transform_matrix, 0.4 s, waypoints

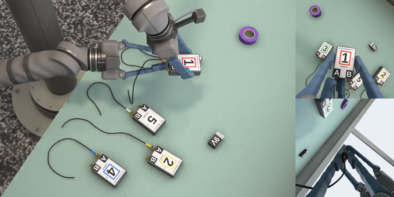R 580 75 168, 65 75 -8, -52 52 68, 16. L 632 111 174, 28 32 -91, 75 -66 0, 53. Camera 952 -343 1081, -31 31 -90, 69 72 1
right matrix: -0.555 -0.516 0.652 0.580 0.404 0.518 0.754 0.075 -0.727 0.682 -0.079 0.168; gripper: 0.016
left matrix: 0.601 0.748 0.281 0.632 0.678 -0.663 0.317 0.111 0.424 0.000 -0.906 0.174; gripper: 0.053

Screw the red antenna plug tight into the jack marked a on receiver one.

right matrix: -0.425 -0.626 0.654 0.580 0.275 0.599 0.752 0.075 -0.862 0.500 -0.082 0.168
left matrix: 0.601 0.748 0.281 0.632 0.678 -0.663 0.316 0.111 0.423 0.000 -0.906 0.174; gripper: 0.044
